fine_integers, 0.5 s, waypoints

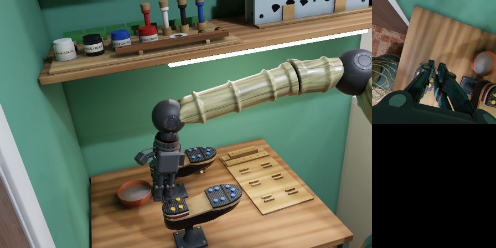R 557 372 189, 0 20 -98, 100 -3 0, 11. Base. Camera -201 464 792, 86 -20 -46, -28 -96 -10
55728,37229,18858,-21404,-20854,-2192,1084,0,0,0

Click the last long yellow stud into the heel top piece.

55803,37309,17766,-21405,-20859,-2184,1,19,2,3
